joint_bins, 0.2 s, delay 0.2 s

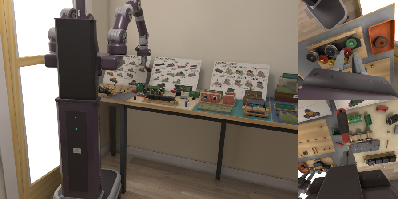R joints 17 30 21 95 0 30 0, 463 -316 227, 7 -2 -100, -29 -96 0, 5. L joints -23 39 45 84 1 12 -25, 385 48 68, 0 0 -100, 73 68 0, 27. Torso joints 829. Base. Camera -1618 -545 507, 96 8 -26, 9 -100 3

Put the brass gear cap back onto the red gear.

128 128 128 128 128 128 128 0 141 148 112 102 128 150 91 73 128 128 128 128
